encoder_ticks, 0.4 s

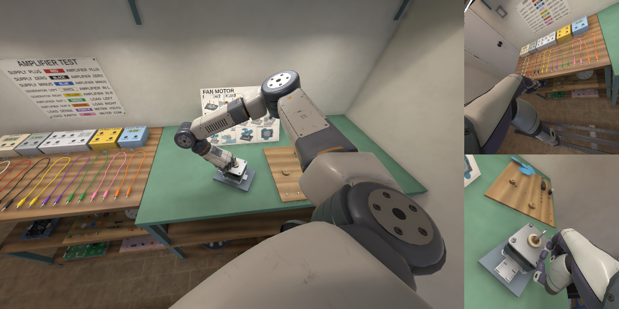R joints 94 33 -118 93 100 -105 -165, 463 -265 88, -3 -10 -99, -72 -69 9, 0, tips 17 35 107, 19 55 108, 7 45 64, -10 42 57, -22 42 52. L joints 93 96 -54 126 94 -90 31, 381 401 386, 0 0 -100, -100 0 0, 96, tips 15 12 123, 21 -106 124, 4 -106 125, -13 -107 122, -28 -104 102. Torso joints 698. Base. Camera 115 -47 610, 55 -40 -73, -59 -81 0
3123,2428,702,3106,3188,849,167,0,17,35,107,19,55,108,7,45,64,-10,42,57,-22,42,52,3103,3140,1439,3484,3119,1025,2406,96,15,12,123,21,-106,124,4,-106,125,-13,-107,122,-28,-104,102,698,0,0,2048

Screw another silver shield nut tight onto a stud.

3119,2429,701,3104,3184,852,166,0,18,40,104,19,51,107,6,45,64,-10,43,57,-22,42,52,3104,3139,1440,3485,3119,1023,2407,96,15,12,123,21,-106,124,4,-106,125,-13,-107,122,-28,-104,102,698,0,0,2048
